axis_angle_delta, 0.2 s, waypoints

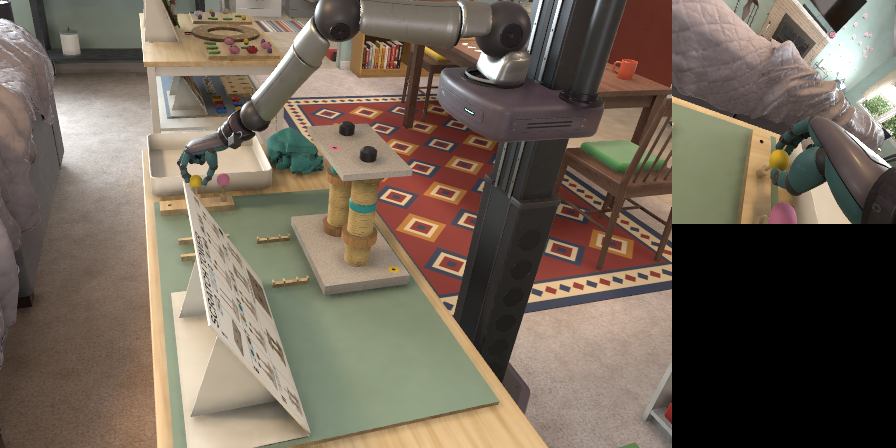R 691 -284 100, 20 -7 -98, 92 -33 21, 27, tips 15 24 124, 24 66 126, 6 66 125, -10 40 63, -21 40 57. Base. Camera 795 1062 773, -30 -81 -51, -95 31 8

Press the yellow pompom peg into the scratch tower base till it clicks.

position: 0.0 0.0 0.0; gripper: 1.2; thumb: 0.2 1.8 -0.5; index: -0.2 -1.1 -0.3; middle: 0.0 -0.8 -0.3; ring: 0.0 0.0 -0.2; little: 0.1 0.1 -0.2
base: 0.0 0.0 0.0
